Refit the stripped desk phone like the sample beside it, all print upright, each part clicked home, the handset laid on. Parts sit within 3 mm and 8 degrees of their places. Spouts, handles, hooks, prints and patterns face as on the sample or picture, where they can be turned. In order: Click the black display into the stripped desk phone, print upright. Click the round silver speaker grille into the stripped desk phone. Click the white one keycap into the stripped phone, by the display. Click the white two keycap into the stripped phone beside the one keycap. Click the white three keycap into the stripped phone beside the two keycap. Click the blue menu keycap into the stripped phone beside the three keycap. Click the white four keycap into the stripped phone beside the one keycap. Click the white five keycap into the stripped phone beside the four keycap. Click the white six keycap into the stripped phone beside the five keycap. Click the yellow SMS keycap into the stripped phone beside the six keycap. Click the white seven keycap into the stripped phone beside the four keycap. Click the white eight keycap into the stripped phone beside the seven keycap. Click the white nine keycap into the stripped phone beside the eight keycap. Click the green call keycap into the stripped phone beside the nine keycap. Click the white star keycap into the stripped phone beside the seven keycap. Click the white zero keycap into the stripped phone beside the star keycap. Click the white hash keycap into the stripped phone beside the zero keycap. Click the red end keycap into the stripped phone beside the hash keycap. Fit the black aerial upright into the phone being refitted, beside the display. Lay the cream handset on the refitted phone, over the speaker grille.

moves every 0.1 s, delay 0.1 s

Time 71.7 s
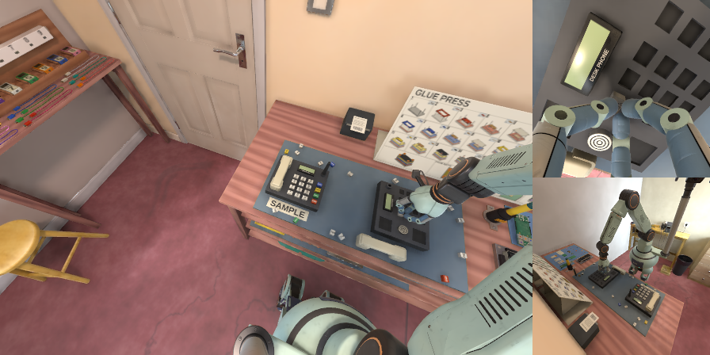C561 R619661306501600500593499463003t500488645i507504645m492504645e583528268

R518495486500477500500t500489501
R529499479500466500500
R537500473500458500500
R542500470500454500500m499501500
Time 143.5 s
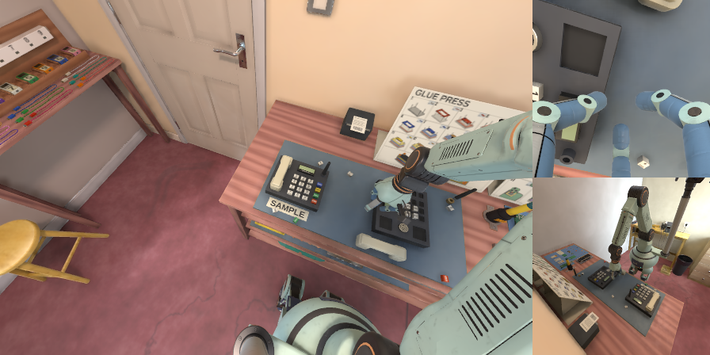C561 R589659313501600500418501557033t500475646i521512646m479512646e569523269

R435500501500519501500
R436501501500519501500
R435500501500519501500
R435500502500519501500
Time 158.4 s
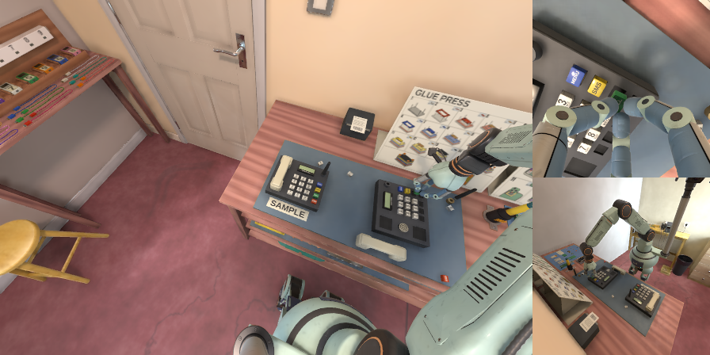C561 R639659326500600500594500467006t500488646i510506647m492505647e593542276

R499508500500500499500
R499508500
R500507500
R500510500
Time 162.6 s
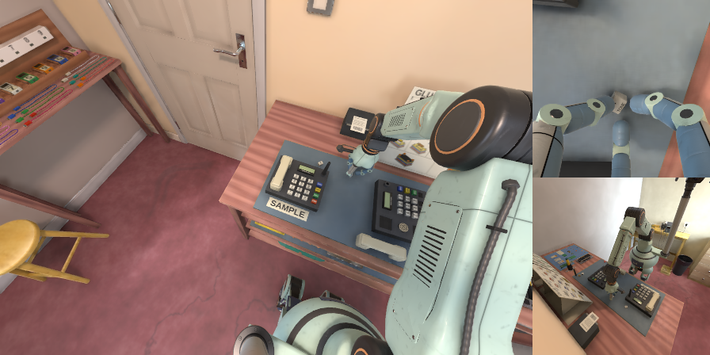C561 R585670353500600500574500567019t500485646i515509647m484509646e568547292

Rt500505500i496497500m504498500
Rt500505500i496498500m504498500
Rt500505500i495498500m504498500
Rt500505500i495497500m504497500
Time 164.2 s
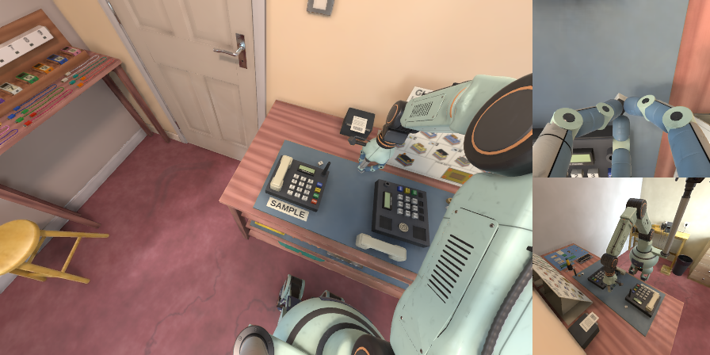C561 R591655347500600501580500560006t500492647i511505647m488507647e570536283

R545498455499529500500
R546500454499531500500
R546501453500531499500
R546500454500529499500
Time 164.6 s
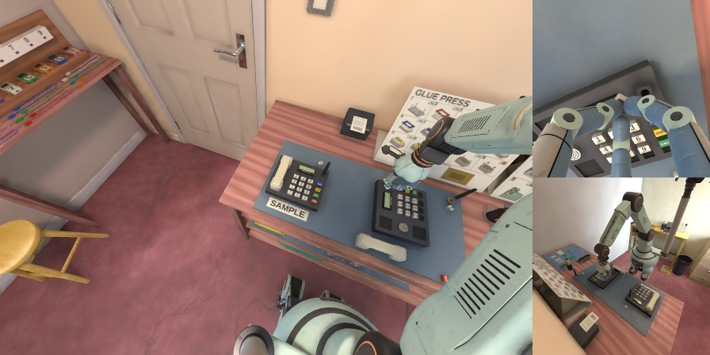C561 R611654328499600500597501522006t500492647i511505647m488507647e578530274

R545500455499528500500
R539505461499522500500
R531510468499516499500
R519513480499510499500
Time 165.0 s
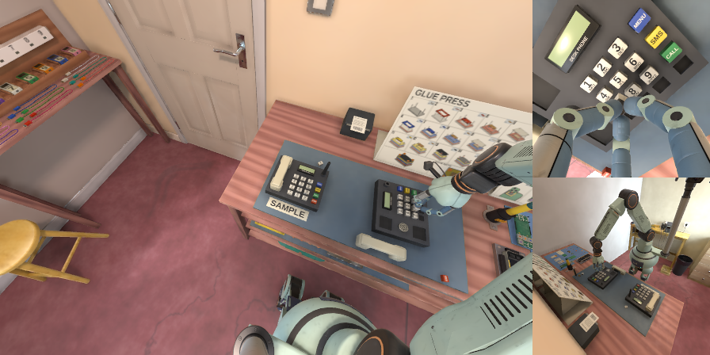C561 R630654308499600500598501482006t500492647i511505647m489507647e587529266

R509513491
R503508498500501500500
R501503500
hold
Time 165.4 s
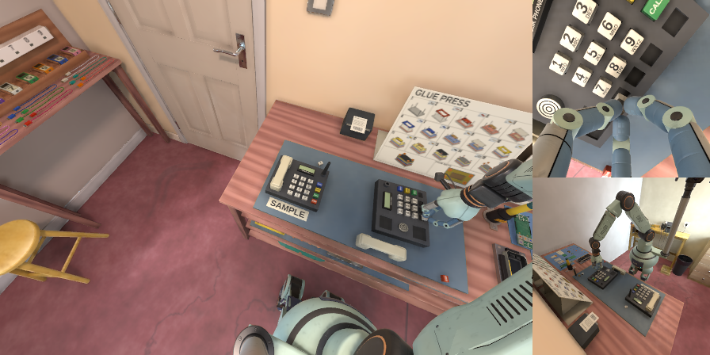C561 R635659303500600500596500473006t500492647i511505647m489507647e591531265

hold
R500504501500501499500
R500507501500503499500
R500508501
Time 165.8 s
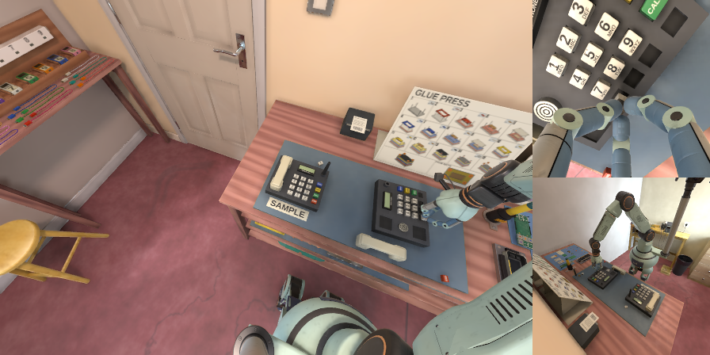C561 R636661303500600500596500471006t500492647i511505647m489507647e591531265

R500507501
R500510500
R500513500
R500515500
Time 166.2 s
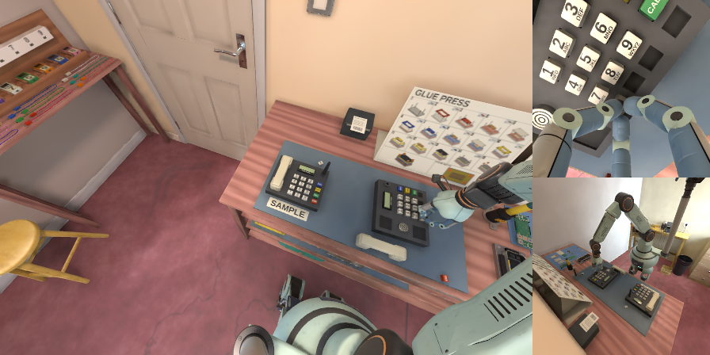C561 R636663303501600500595499470006t500492646i511505647m488507647e593533267

hold
R500508500
R500501500
R500499500
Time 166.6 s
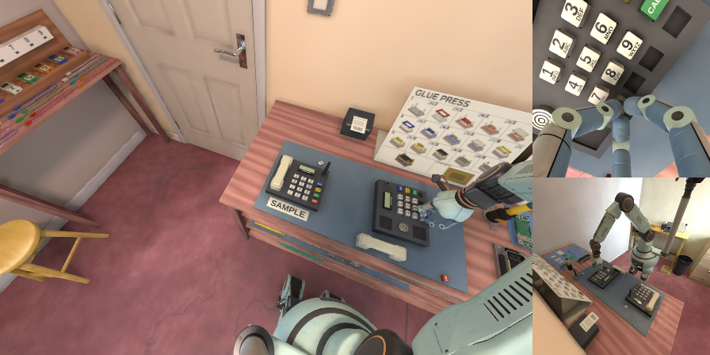C561 R636663303501600500595499470006t500492646i511505646m488507646e593533267

hold
hold
R500496500t500506496i490495494m510494494
R500493500500499500500t500497498i498500497m502499497
R501491500500494500500t500487500i508505500m493504500
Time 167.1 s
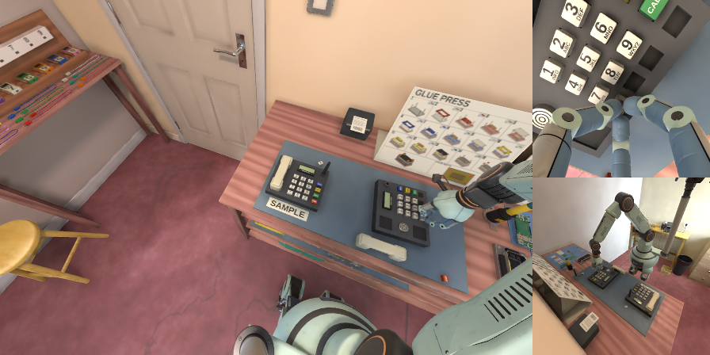C561 R636662303500600500595500470006t500491646i511505646m488506646e592533266

R502491500500486500500t500484501i511508501m490507501
R504495501500473500500
R507498502500461500500i506504501m494504501
R509500503500454500500t500498500
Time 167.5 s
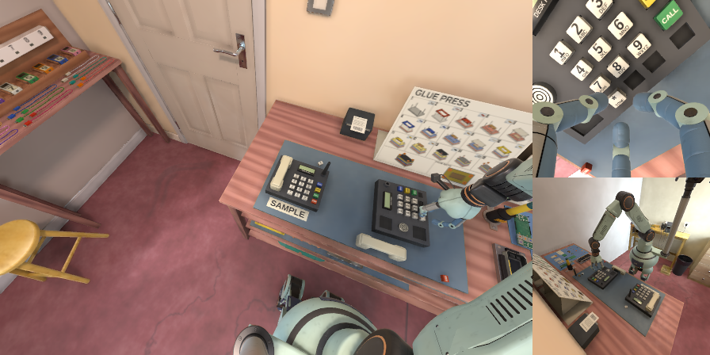C561 R637659303501600500600499501031t500476647i520512647m480512647e591531265

R512500504500452500500
R514501504500451500500
R516501505500450500500
R519500506500450500500
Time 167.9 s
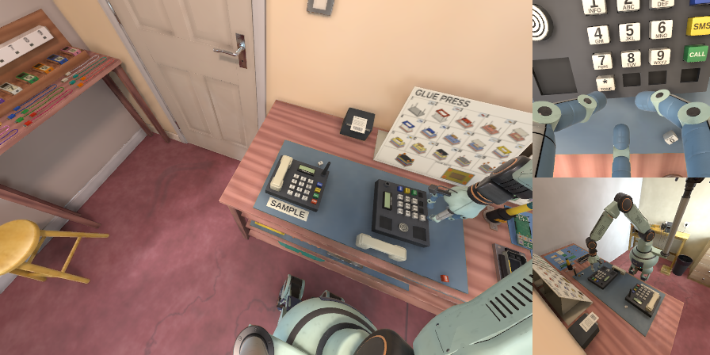C561 R642659305500600500574500567034t500475647i521512647m478513647e594534266

R521500507500450500500
R522500507500450500500
R522500507500450500500
R523500507500450500500
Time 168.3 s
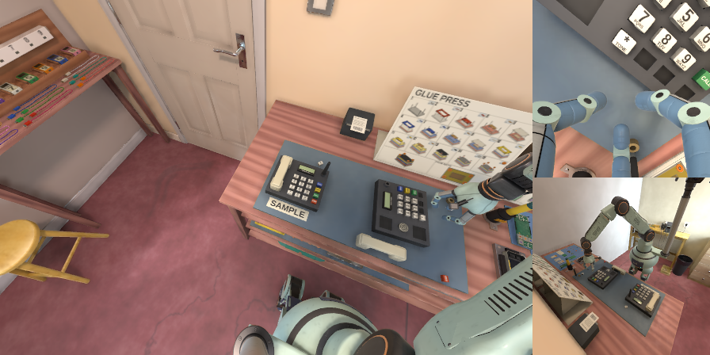C561 R652659308500600500508500600034t500475647i521512647m478513647e598539267

R523500507500449500500
R521500507501450500500
R520500507501450500500
R518501506500450499500
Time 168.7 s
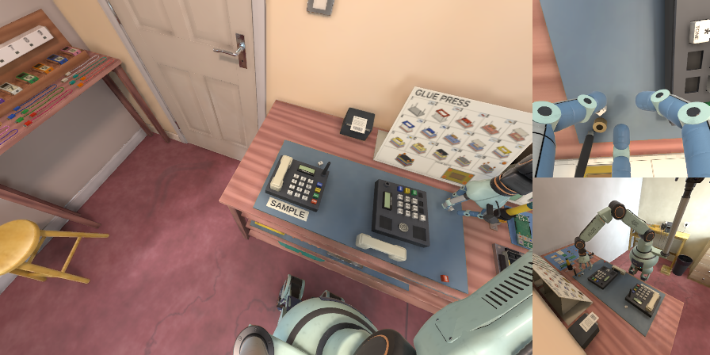C561 R661659311499600500437500577034t500475647i521512647m478513647e604545268

R516503505500451499500
R513507504501450500500
R511512503501451500500
R508515503500455500500
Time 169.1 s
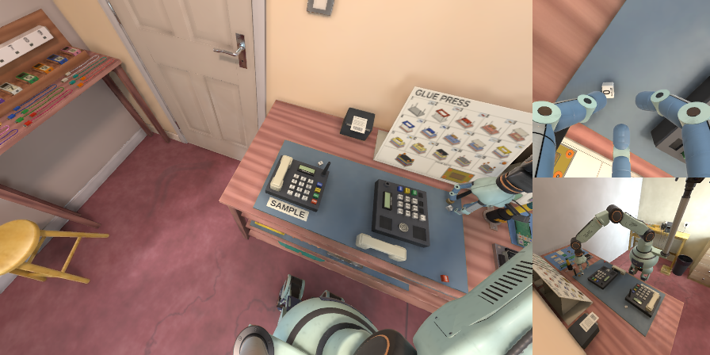C561 R668661313500600500401500513034t500475647i521512647m478513647e608551270

R506515502500463500500
R504512501501476500500
R502507501501489499500
R500504500500496499500
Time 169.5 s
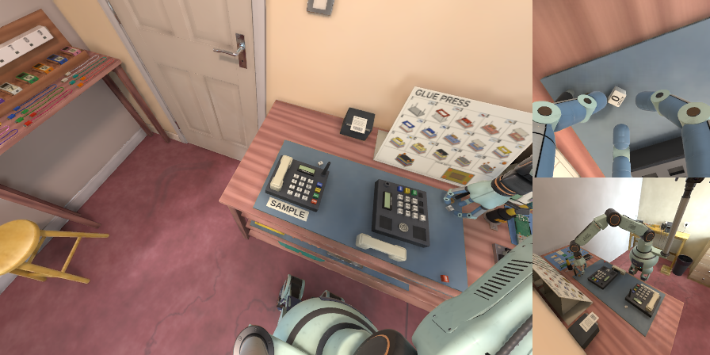C561 R670667314500600500405500467034t500475647i521512647m478513647e610557271

hold
hold
hold
R499504500500501500500t500506500i495497500m505497500
R499508500500502500500
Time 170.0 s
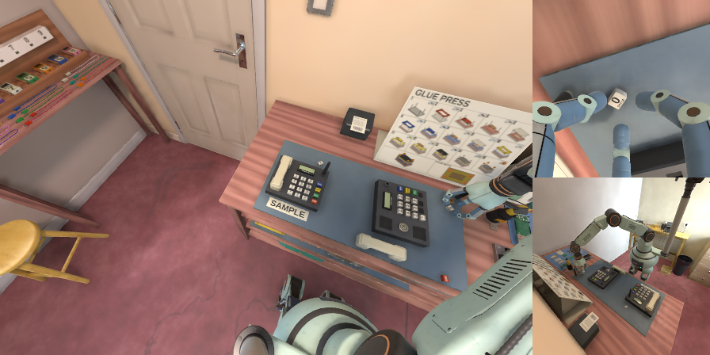C561 R670668314500600500406500466034t500475647i521512647m478513647e610557271

R499507500t500506500i495497500m505497500
R500504501t500506500i495497500m505497500
Rt500506500i495497500m505497500
R500501500t500506500i495497500m505497500
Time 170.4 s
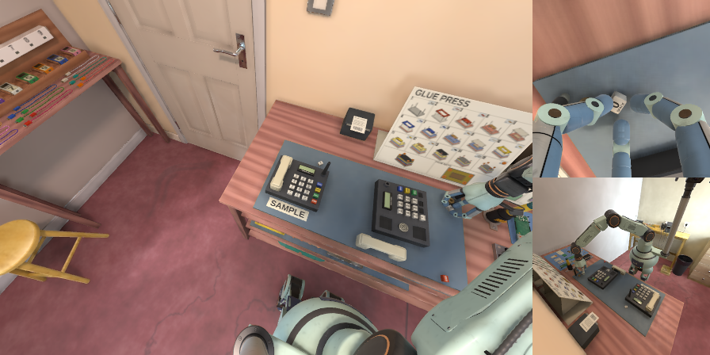C561 R670670314500600500406500467019t500483647i515509647m484509647e611558272

Rt500506500i495497500m505497500
Rt500506500i494497500m505497500
Rt500506499i494497499m506497499
Rt500504500i494497499m506496499
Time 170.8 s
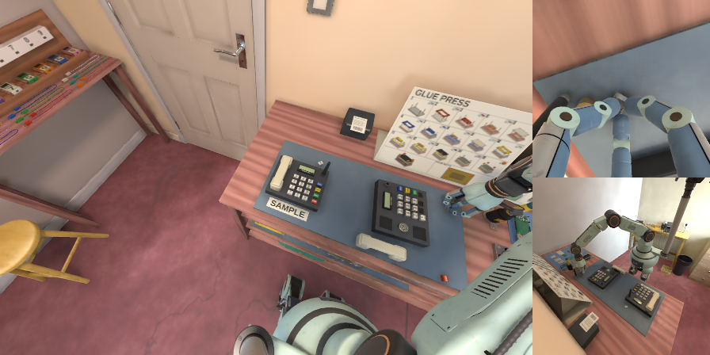C561 R670670314500600500406500467007t500490647i510506648m489506648e611558272

Rt500503499i497498498m504497498
Rt500506496i493496495m508495495
Rt500509494i489493492m512493492
Rt500511494i487492492m513492491
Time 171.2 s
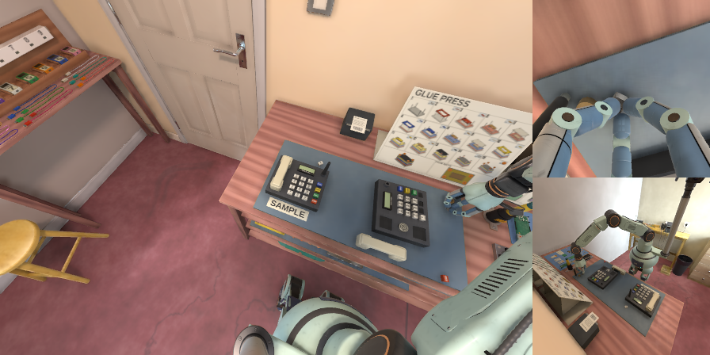C561 R670670314500600500406500467006t500490647i509505647m490506648e611558272

Rm513492492
hold
R500500500
R500498500
R500493500500501500500
R499485500500506500500
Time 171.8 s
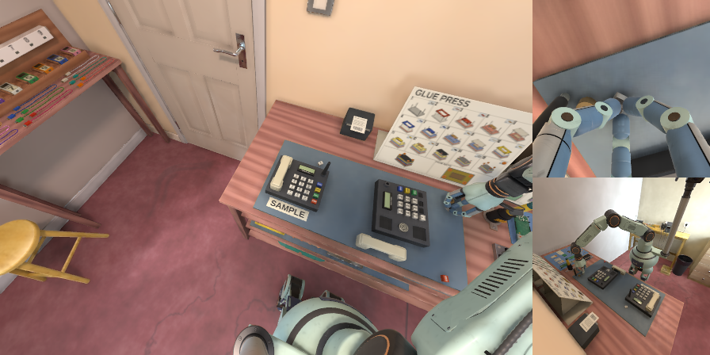C561 R670670314500600500406500467006t500491647i510505648m489506648e611558272

R498479500500514500500
R496477499500527500500
R494478499500539500500
R492485499500545501500
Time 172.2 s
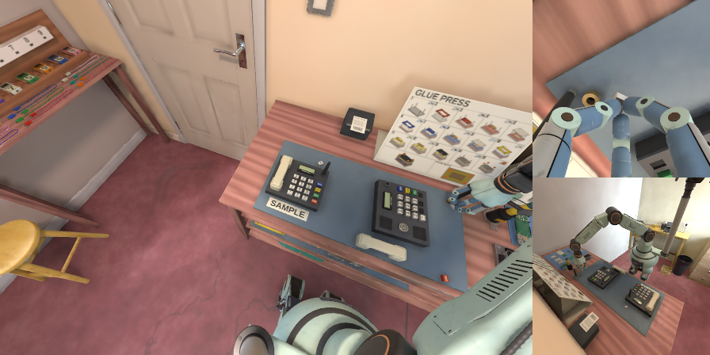C561 R669662314500600500401500490006t500491647i510505648m489506648e608553270

R490491499499548501500
R488496499499550500500
R486499498500550500500
R483500497500551500500
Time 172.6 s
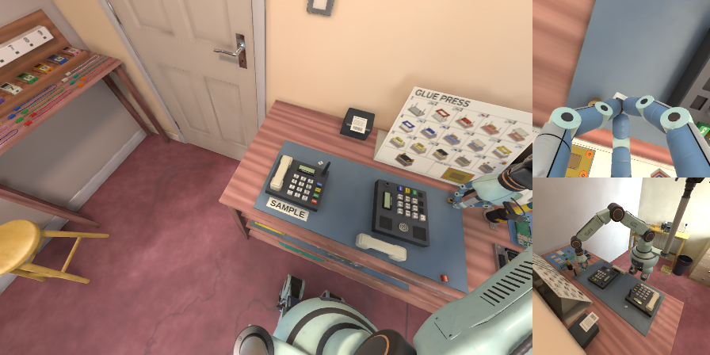C561 R665657314500600500418500557006t500491647i510505648m489506648e605548269

R481500497499551500500
R480500497499550501500
R479500497500549500500
R478500497500550500500
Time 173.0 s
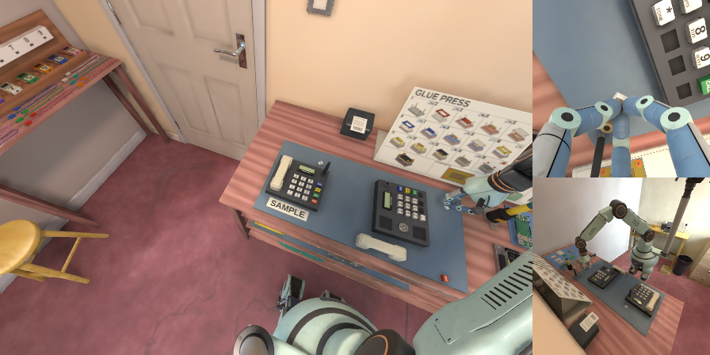C561 R657657312500600500480500598006t500491647i510505648m489506648e601543269

R479500497500550500500
R481500498500550500500
R482500498500550501500
R484500498500551501500
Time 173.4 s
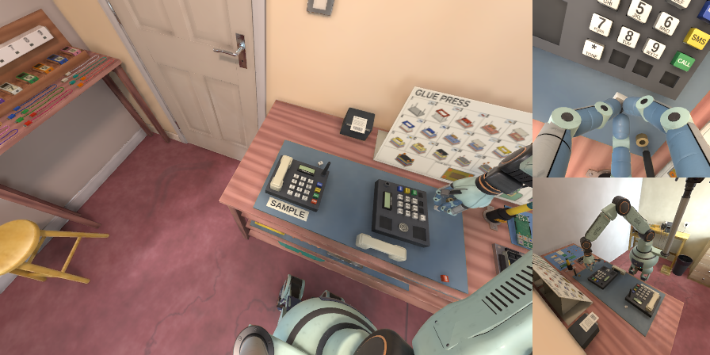C561 R648657311501600500552500585006t500491647i510505648m489506648e596537268

R486500498499550501500
R489500498499550500500
R490501498500549500500
R493501499500544500500
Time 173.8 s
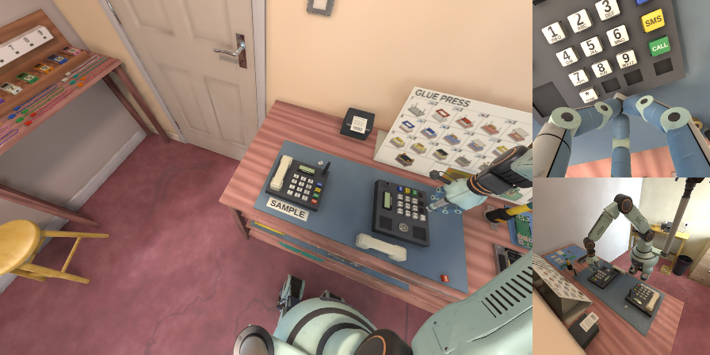C561 R641657310500600500597500525006t500491647i510505648m489506648e593535268

R495502499500537500500
R497504500500524500500
R499504500500512500500
R500503500
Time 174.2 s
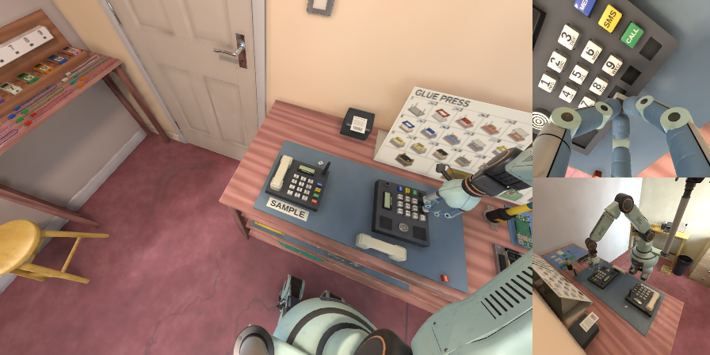C561 R639658310500600500596500472006t500491647i510505648m489506648e592534268

hold
R500500500500500500500
hold
R500501500
R499504500
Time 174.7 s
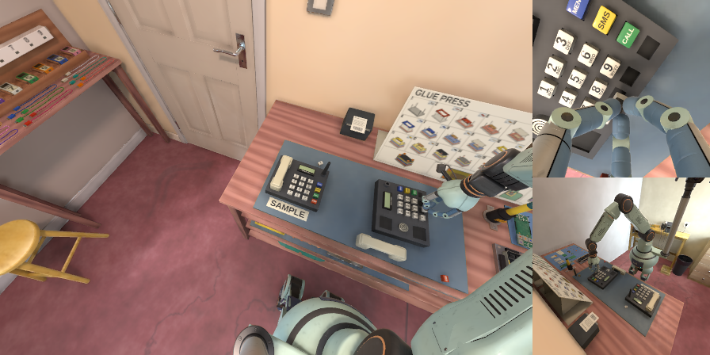C561 R639659310500600500595500468006t500491647i510505648m489506648e592534268

R498508500500500499500
R499508500
R500508500
R500510500
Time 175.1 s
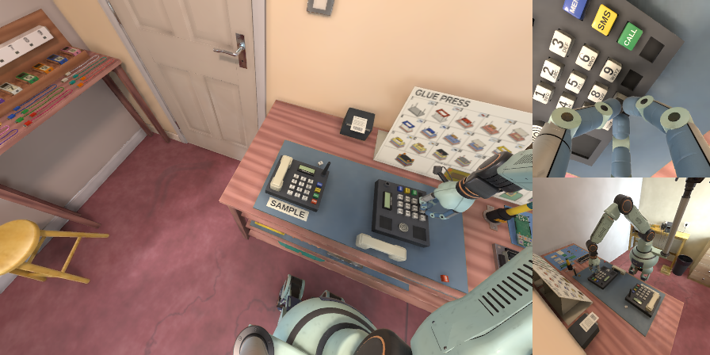C561 R638662310501600500595499468006t500491647i510505648m489506648e593535269

R500513500
R500515500
hold
R500508500
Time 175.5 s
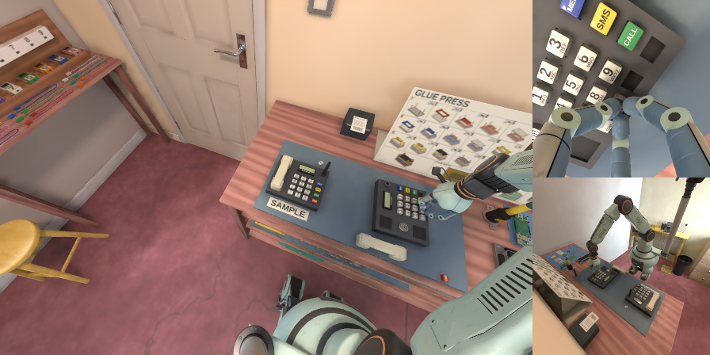C561 R639663310502600500595499468006t500491647i510505647m489506647e594536270

R500501500
R500499500
hold
hold
R500497500t500508495i489494493m512494493
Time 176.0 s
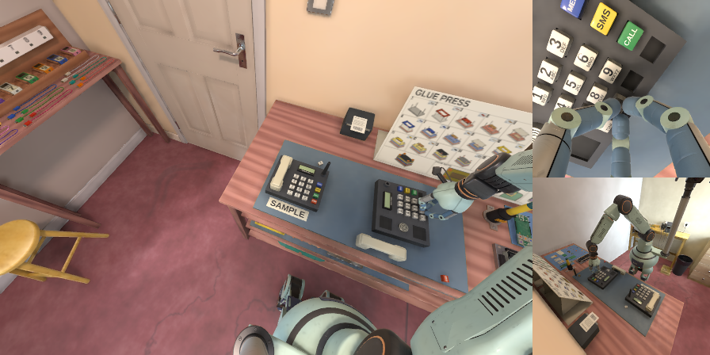C561 R638663310501600500595499468006t500490647i510505647m489506647e593536269

R499493501t500499498i498500497m503499497
R495488503500497500500t500488500i508506499m493505499
R489485507500492500500t500485500i512508499m489507499
R478489515500483500500
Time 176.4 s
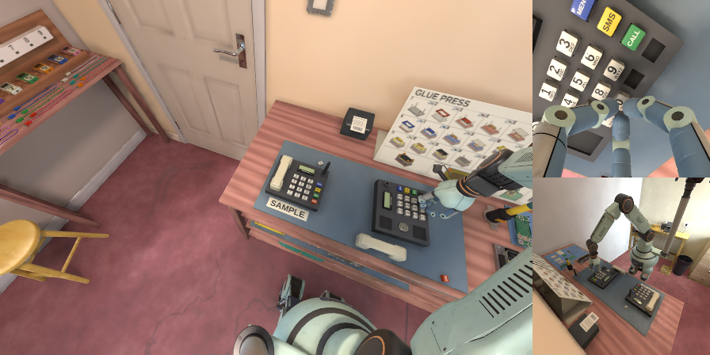C561 R637659311501600500596499472013t500485646i512507646m488507646e592534269

R467494523500474500500i507504501
R458498528500466501500
R453500532500462501500
R450500533500460500500
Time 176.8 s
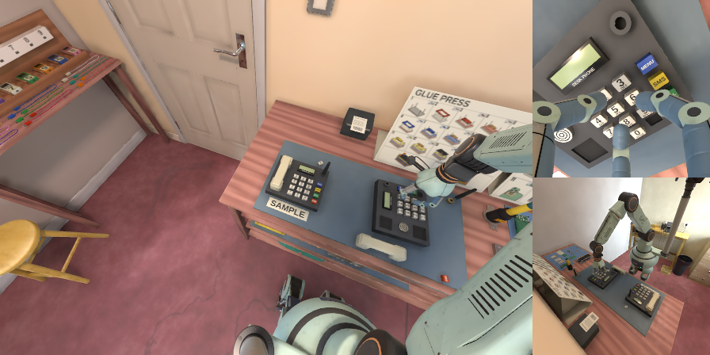C561 R622657321501600500599499514033t500475647i521512647m478512646e584532271

R450500533500460500500
R451500533500460501500
R451501534500460501500
R451501534500460501500
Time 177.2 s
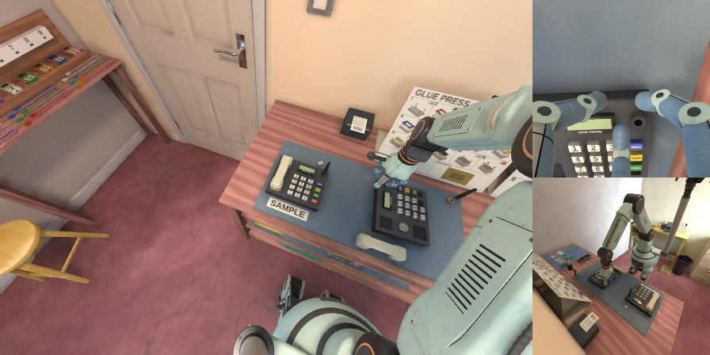C561 R600657336501600500573499569034t500475647i521512647m478513646e574532278

R451501534500459501500
R451504533500460501500
R451509533500460501500
R451514534500460501500
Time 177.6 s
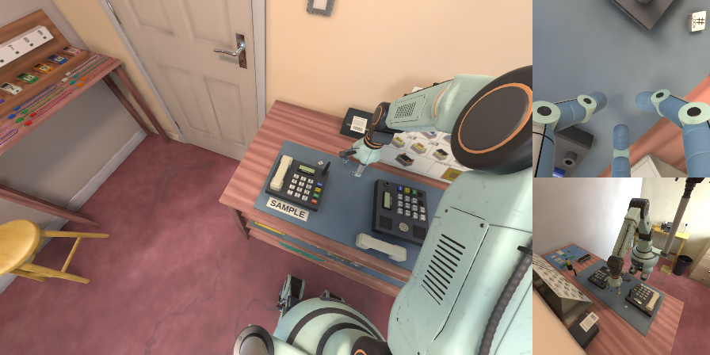C561 R578658351500600500520500598034t500475647i521512647m478513646e565537285

R453517533501462501500
R459517527501468501500
R469515521501475500500
R482511513501485500500
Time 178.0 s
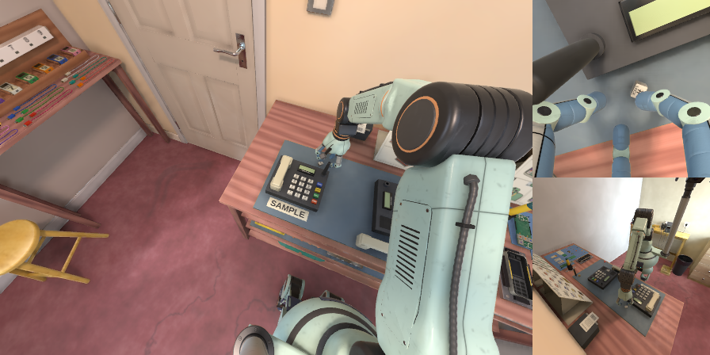C561 R558665364500600499467501594034t500475647i521512647m478513646e556546295

R492506506500493501500
R498502501
R499501500501500500500
R500500500
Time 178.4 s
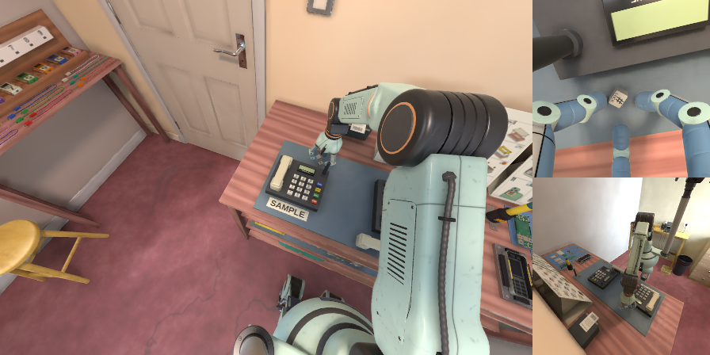C561 R555668366500600500457500591034t500475647i521512647m478513646e553551297

hold
hold
hold
R500504500t500505500i496497500m504498500
R499507501500501500500
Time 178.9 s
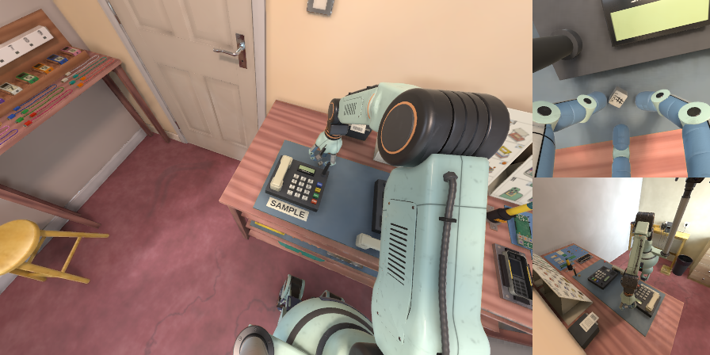C561 R555668366500600500458500591034t500475647i521512647m478513646e553550297

R499507501t500505500i495497500m504498500
R500504500t500505500i495498500m504498500
R500502500t500505500i495498500m504498500
R500501500t500505500i495497500m504498500
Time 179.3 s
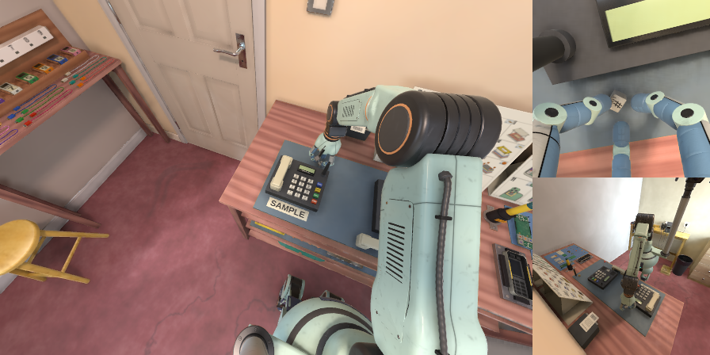C561 R554670366500600500458500591023t500481647i516509647m482510646e553552298

Rt500505500i495497500m504497500
Rt500505500i495497500m504497500
Rt500505500i495497500m504497500
Rt500505500i495497500m504498500
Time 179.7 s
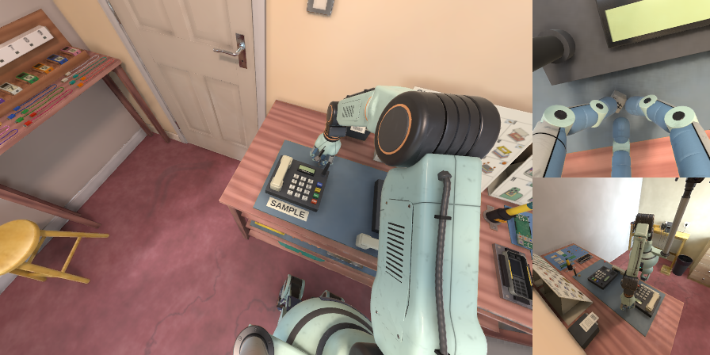C561 R554670366500600500458500591011t500487647i511506647m487507647e553552298

Rt500505500i495497499m504498500
Rt500501499i497498498m502499499
Rt500504497i493496495m506496496
Rt500508495i489494493m510494494
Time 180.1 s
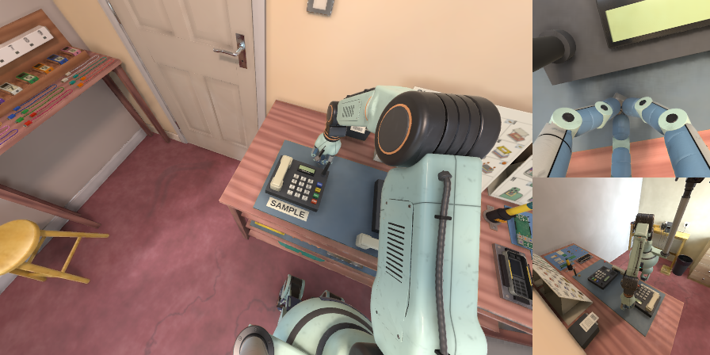C561 R554670366500600500458500591006t500490648i508505648m489506648e553552298

Rt500509495i488493492m512494493
hold
R500499500
R500491500
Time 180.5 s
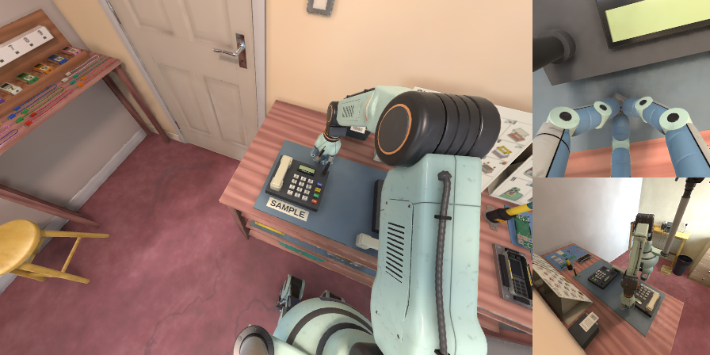C561 R554670366500600500458500591006t500490647i508505647m489506647e553552298

R501481499
R506470496500499500500
R515462491500498500500
R529470483500495500500
